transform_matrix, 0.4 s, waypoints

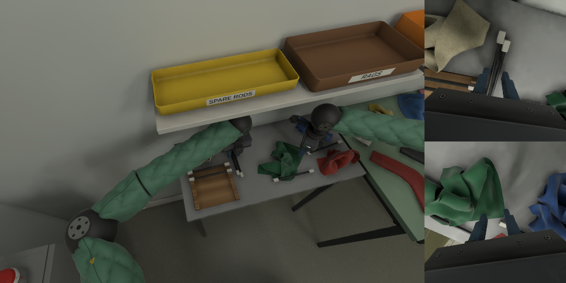R 734 -214 30, 0 0 -100, 77 -64 0, 36. L 781 61 21, 0 0 -100, 3 -100 0, 29. Base. Camera 417 211 748, 52 -9 -85, -21 -98 -3
right matrix: 0.636 0.772 0.002 0.734 0.772 -0.636 0.001 -0.214 0.002 0.000 -1.000 0.030; gripper: 0.036
left matrix: 1.000 0.028 0.000 0.781 0.028 -1.000 0.005 0.061 0.000 -0.005 -1.000 0.021; gripper: 0.029
base: 0.000 0.000 0.000

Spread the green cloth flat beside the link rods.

right matrix: 0.634 0.773 0.001 0.730 0.773 -0.634 0.002 -0.216 0.002 0.000 -1.000 0.013; gripper: 0.032
left matrix: 1.000 0.028 -0.001 0.778 0.028 -1.000 0.005 0.057 -0.001 -0.005 -1.000 0.045
